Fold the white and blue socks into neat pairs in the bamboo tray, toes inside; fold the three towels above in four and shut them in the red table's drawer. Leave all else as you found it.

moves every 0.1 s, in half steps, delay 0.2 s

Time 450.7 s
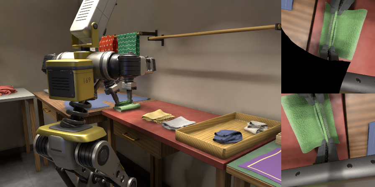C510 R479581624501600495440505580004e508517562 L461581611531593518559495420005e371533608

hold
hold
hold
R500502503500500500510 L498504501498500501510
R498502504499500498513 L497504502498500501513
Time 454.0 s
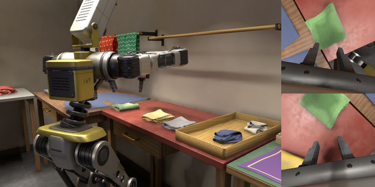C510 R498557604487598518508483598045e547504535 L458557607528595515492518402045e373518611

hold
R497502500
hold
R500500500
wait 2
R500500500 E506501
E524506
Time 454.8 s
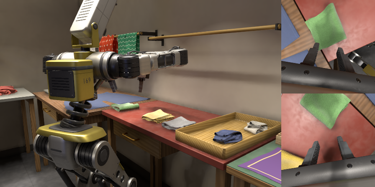C510 R498557604487598518508483598045e547504536 L458557607528595515493517402045e373518611

E551513
E582521
E612528
E636534
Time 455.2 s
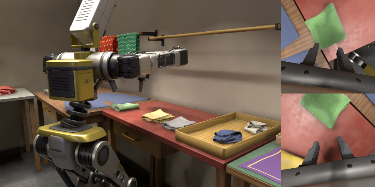C510 R498557604487598518508483598045e547504536 L458557607528595515493517402045e373518611

E653538
E662540
E663541
E656539
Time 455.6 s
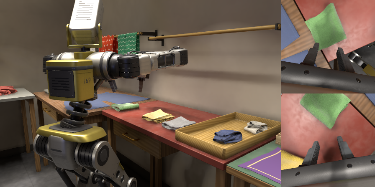C510 R498557604487598518508483598045e547504536 L458557607528595515493517402045e373518611

E640535
E617529
E587522
E554513
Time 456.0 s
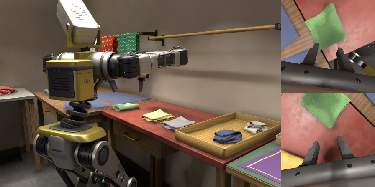C510 R498557604487598518508483598045e547504536 L458557607528595515493517402045e373518611

hold
hold
hold
hold
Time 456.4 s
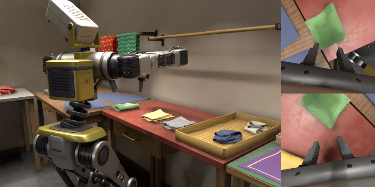C510 R498557604487598518508483598045e547504536 L458557607528595515493517402045e373518611

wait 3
E489500
E466498
E435496
E403494
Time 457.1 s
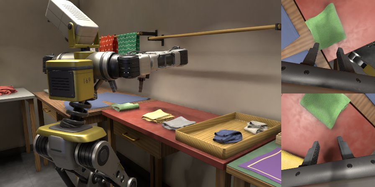C510 R498557604487598518508483598045e547504536 L458557607528595515493517402045e373518611

E376492
E355491
E344490
E343490
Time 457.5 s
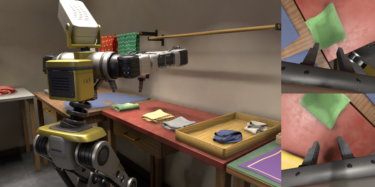C510 R498557604487598518508483598045e547504536 L458557607528595515493517402045e373518611

E353491
E372492
E399494
E432496
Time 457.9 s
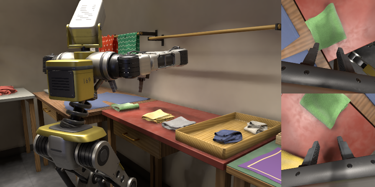C510 R498557604487598518508483598045e547504536 L458557607528595515493517402045e373518611

hold
hold
hold
hold
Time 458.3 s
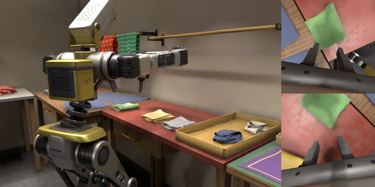C510 R498557604487598518508483598045e547504536 L458557607528595515493517402045e373518611

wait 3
B500500497
B500500489
B500500476
R502500499 L502500499 B500500463
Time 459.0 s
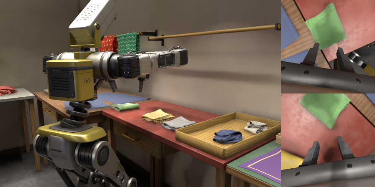C510 R499557603488598518508483598045e548504534 L459557607528595515492517402045e374518612

L502500499500502500500 B500500452
R502500499 L502500499 B500500443
B500500435
L502500499 B500500428
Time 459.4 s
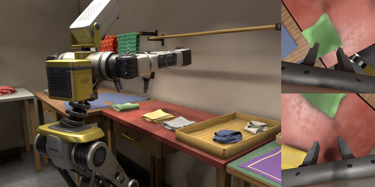C510 R510557595490598519520483596045e551504518 L471557603530595511480517404045e389518618

R502500499 B500500424
B500500422
B500500423
B500500425
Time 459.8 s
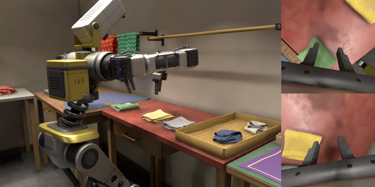C510 R528557576494598521540483590045e552505492 L492557592532595504459517410045e416518625

B500500430
B500500436
B500500445
R499500502 B500500455
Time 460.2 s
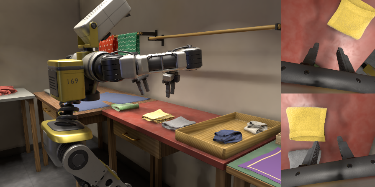C510 R542557553499598522559483579045e547505467 L510557577532595497441517421045e442518626

L499500502 B500500467
R499500502 B500500479
R499500502 L499500502 B499500491
L499500502 B493500501
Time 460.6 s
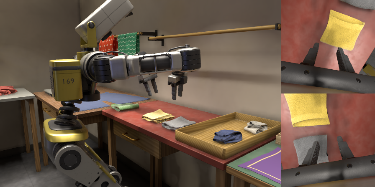C510 R547557540502598522568483571045e542505455 L518557567531595493432517429045e455518625

R499500502 B482500509
B468500515
B456499519
B447499523
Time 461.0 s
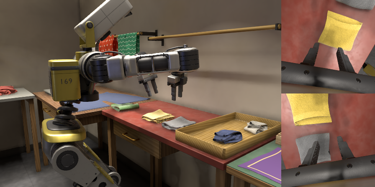C510 R543558539501598522568483572045e537505455 L513557566531595493432517429045e446518622

L498498499500498500500 B440498526
B436498528
R497498501 B436498528
L500500500 B439499527
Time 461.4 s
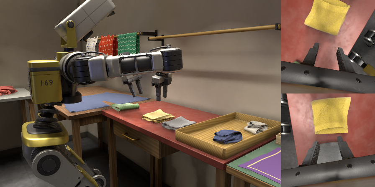C510 R519557536500598522562483576045e518505451 L488557561531595496438517423045e415518611

B444499525
B452499522
B462499517
R503502500 B474500511
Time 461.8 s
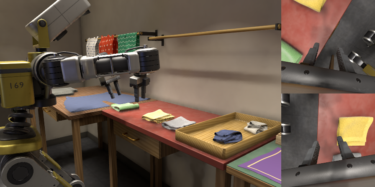C510 R493557531498598522556483581045e500504447 L460557554532595498444517419045e385518599

B488500505
R503502500
L504502501
hold
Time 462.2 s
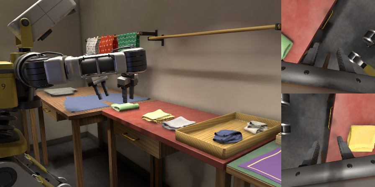C510 R483557528498598522554483583045e495504445 L450557550532595499447517417045e377518594

hold
hold
R493522503510506493500
R482544504521510485497
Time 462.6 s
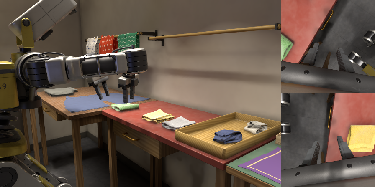C510 R484557529498598522554483583045e495505445 L451557550532595499447517417045e377518595

R478554504525512483500
R479552505525512483500
R479550505526512484500
R476550505526512484497
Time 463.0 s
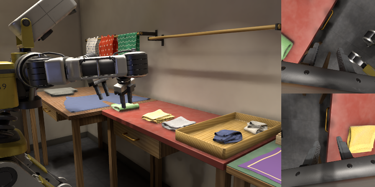C510 R481566529509593535557466575042e496510441 L451557550532595499447517417045e377518595

R478550504525512483500
R479550505526514482500
R479548505526514482500
R478548504525512483497
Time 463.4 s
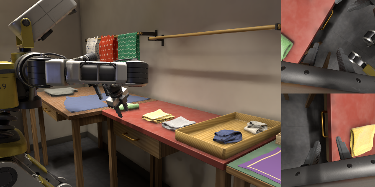C510 R476577530524583550558446562039e495520440 L451557550532595499447517417045e377518595

R478546504526512484500
R482548504526512482500
R496554512524508478500e478564514
R514560518520502475497e477556511
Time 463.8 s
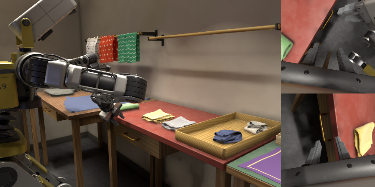C510 R471587531539569561555430544036e492535442 L451557550532595499447517417045e377518595

R520562520520500475500e475554507
R520564520519500474500e471556509
R520562520519500474500e468554514
R519558519518498476500e468548514
